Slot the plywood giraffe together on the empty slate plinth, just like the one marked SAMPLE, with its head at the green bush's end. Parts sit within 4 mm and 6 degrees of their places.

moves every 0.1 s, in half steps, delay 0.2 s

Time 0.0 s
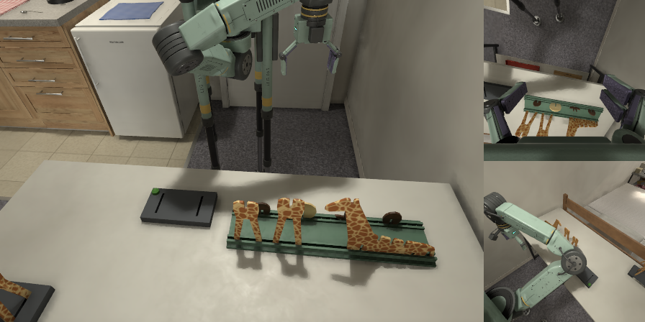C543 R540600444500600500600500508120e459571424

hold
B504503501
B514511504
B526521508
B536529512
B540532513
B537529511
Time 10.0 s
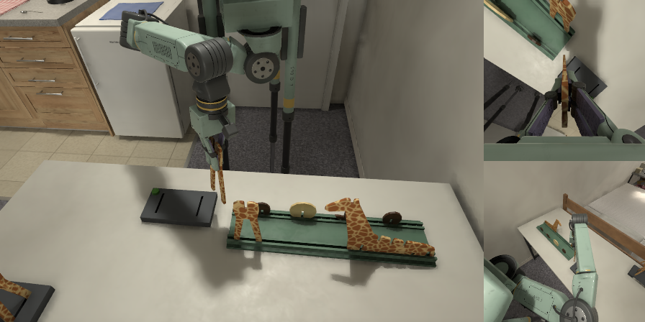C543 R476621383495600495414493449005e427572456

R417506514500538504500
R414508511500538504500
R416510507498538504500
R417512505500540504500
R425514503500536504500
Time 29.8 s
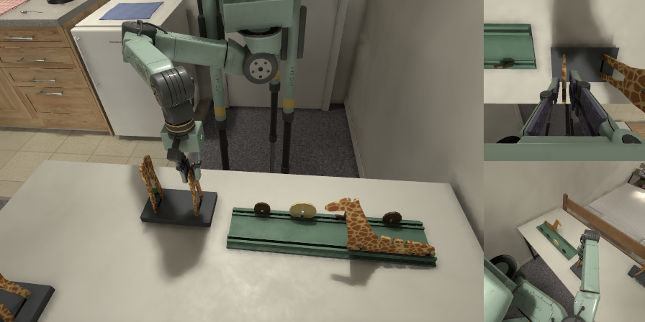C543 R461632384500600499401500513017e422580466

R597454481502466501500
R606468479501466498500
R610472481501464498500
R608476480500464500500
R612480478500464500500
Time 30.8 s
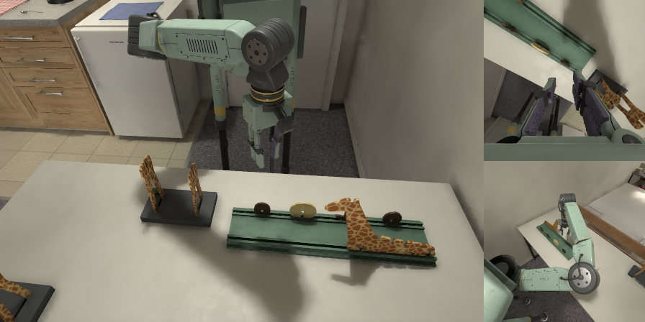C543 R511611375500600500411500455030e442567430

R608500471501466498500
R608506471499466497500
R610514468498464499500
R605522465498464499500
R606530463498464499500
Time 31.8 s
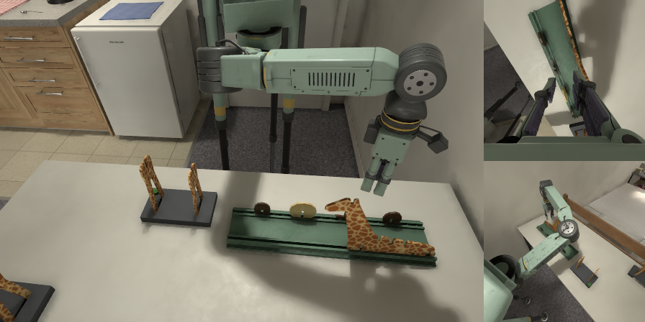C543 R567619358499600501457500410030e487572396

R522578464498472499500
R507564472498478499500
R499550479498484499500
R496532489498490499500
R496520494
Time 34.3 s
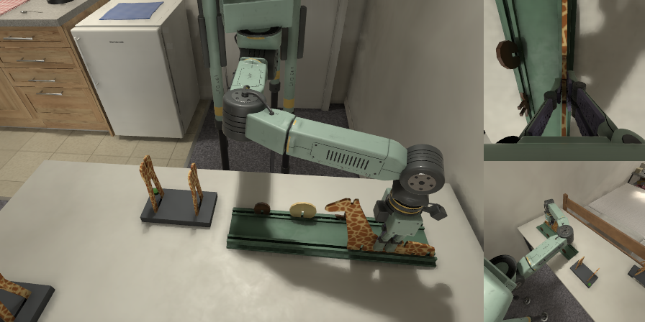C543 R576659346501600500488500401005e496594389

hold
hold
R500480500
R495460502
R473446509
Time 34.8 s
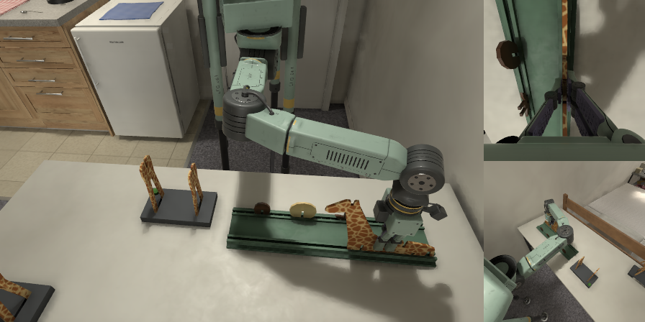C543 R576659346501600500488500401005e496594389

R449446517
R425446521
R411450525
R405454529
R404456531
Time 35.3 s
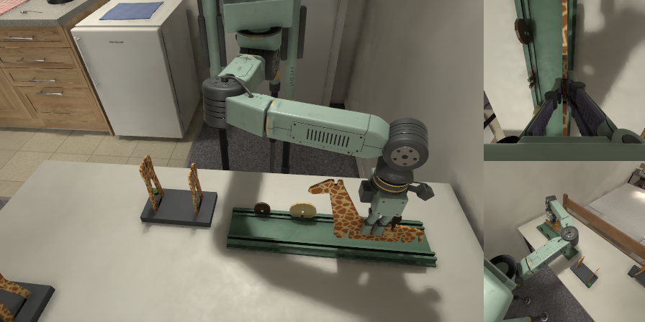C543 R564645349501600499488499401005e486587392

R403456530
R403458530e419488547
R400460531
R401462529
R401462529
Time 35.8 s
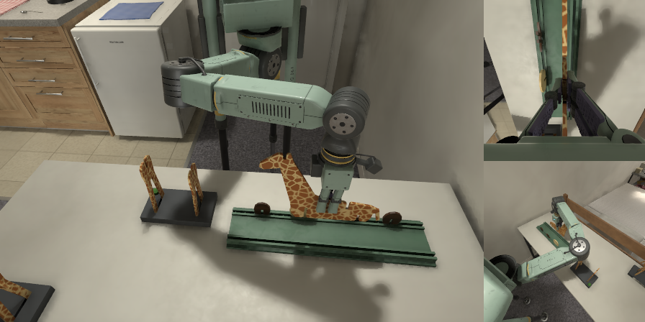C543 R539634357501600499488499401005e463582403

R403462530
R401462529
R398462530
R400464531
R400464531
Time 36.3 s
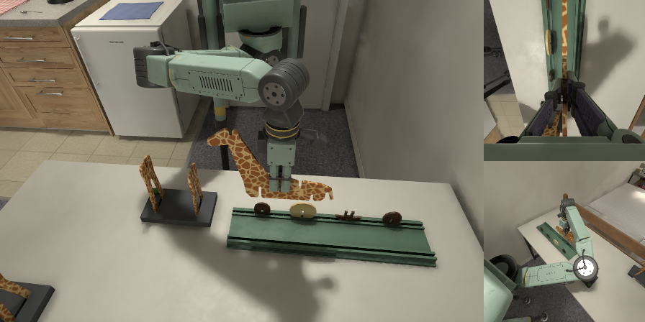C543 R512624365501600499488499401005e444579420

R401466529
R401466529e463484578
R401468529e472468582
R398466530
R400466531
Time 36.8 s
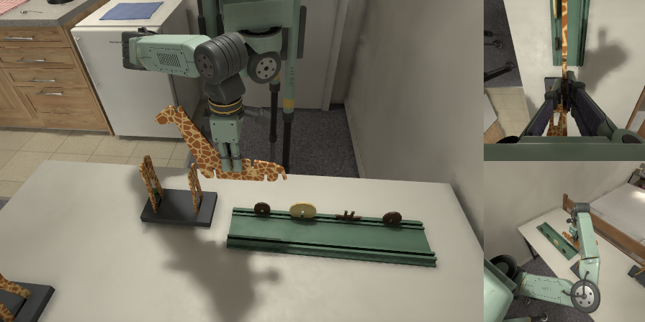C543 R486615373501600499488500401005e431578439

R400470531
R401472529e489478571
R401476529e495472569
R410478529
R419486524
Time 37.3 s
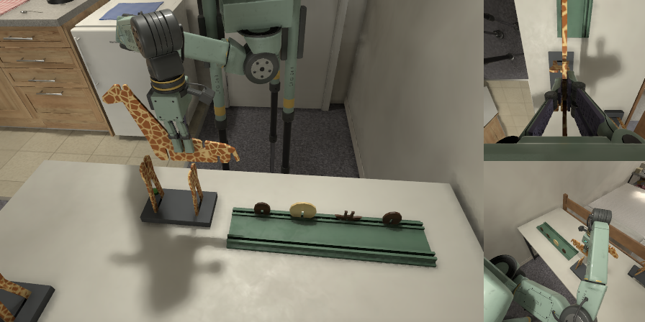C543 R459606382501600500488500401005e425574459

R437496518
R459506511
R479512505
R493514501
R500510500
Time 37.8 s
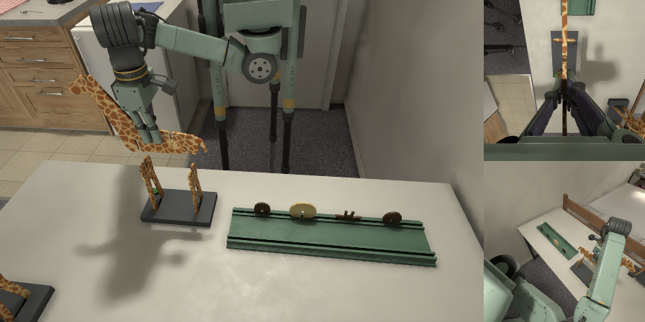C543 R442605387501600500488500401005e424575470

R502504501
hold
R500500500
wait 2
R503502499
R503506499498502499500
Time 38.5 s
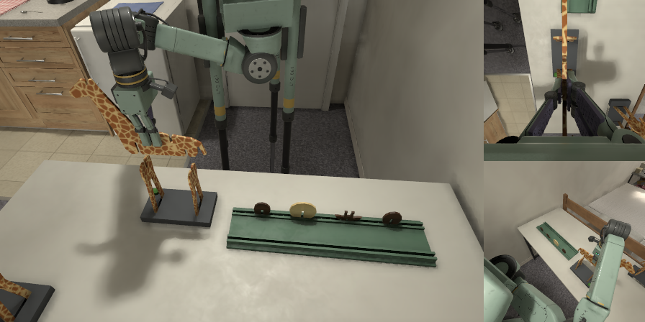C543 R442607387501600500488500401005e423576470

R503512499e502494510
R500514500e504490511
R500518500e504490511
R500526500e501494512
R500528500
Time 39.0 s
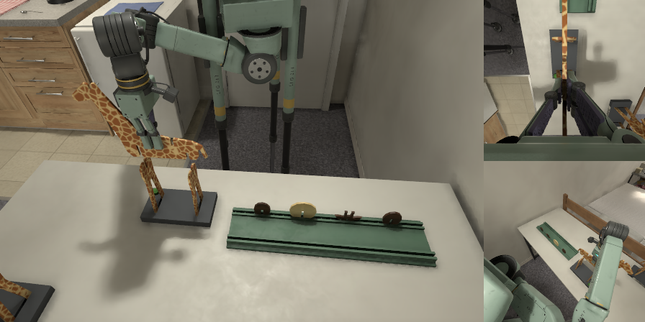C543 R442609387501600499487499401005e423575472

R500526500
R500526500
R500532500
R500534500
R500534500
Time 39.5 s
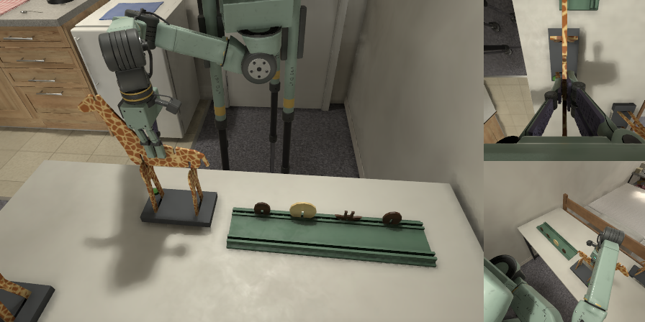C543 R443617387501600499487499401005e423576473

R500532500
R500532500
R500526500
R500522500
R500514500
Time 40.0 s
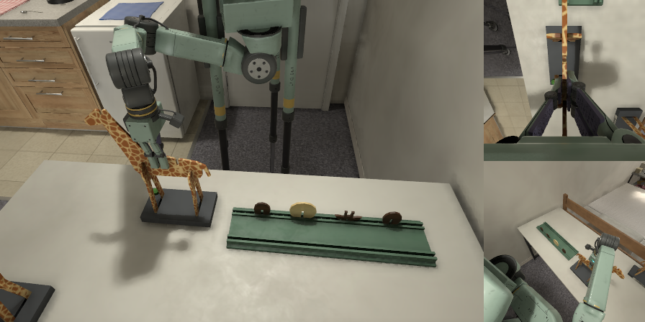C543 R442626387501600499487499401005e421580474

R500508500
R500504500
hold
hold
R500502500500500500511
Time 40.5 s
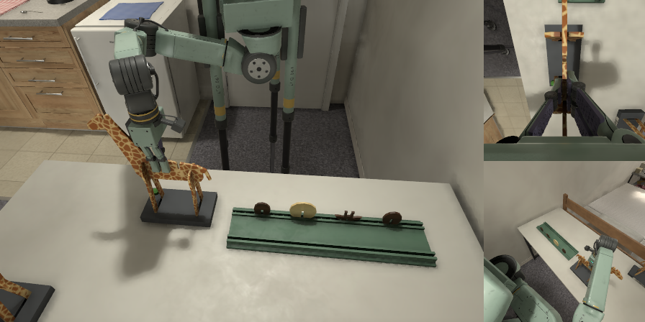C543 R442628387501600499487499401005e421582474

hold
hold
hold
hold
hold
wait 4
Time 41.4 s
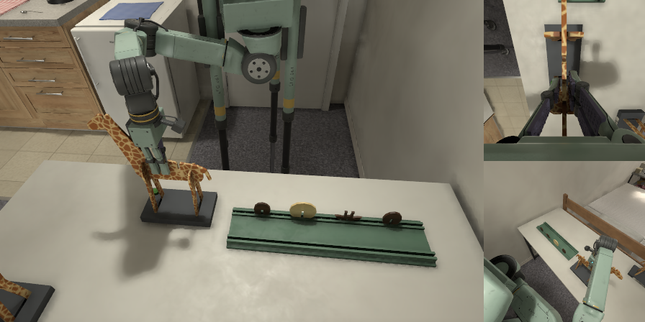C543 R442629387501600499487499401016e421582474

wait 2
R500478500
R502456501
R506434501
R519430498
R553458493
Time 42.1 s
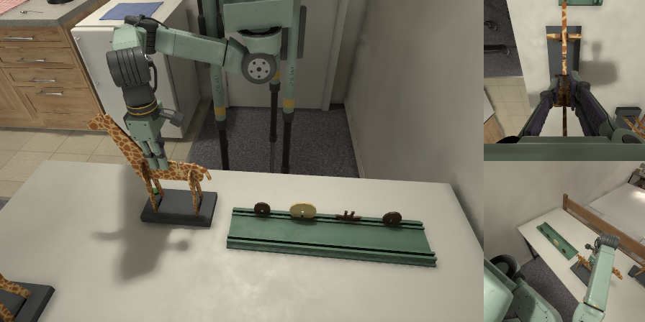C543 R443623387501600499487499401017e422580474

R589496486500500500513
R608522485
R608532485
R606538486e515486447
R604544485501498498500e516492441
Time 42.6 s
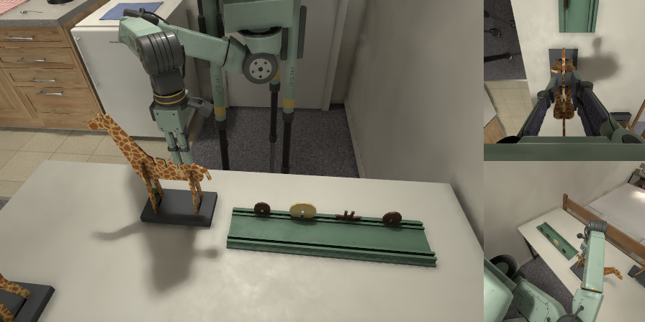C543 R462618384500600499487499401027e424574467

R603550486
R598554486e515522425
R596556487500500500500e514540418
R593564488e520538419
R577564489
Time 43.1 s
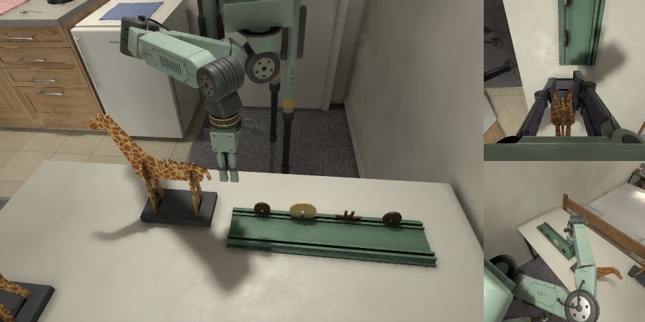C543 R489630380500600500488500401030e428573450

R561562490
R538552495
R521544497
R510532498
R503520499
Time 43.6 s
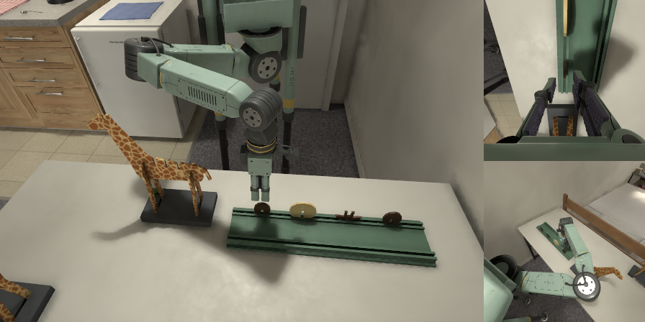C543 R505646378500600500488500401030e434580433

R500510500
R499504502
hold
hold
hold
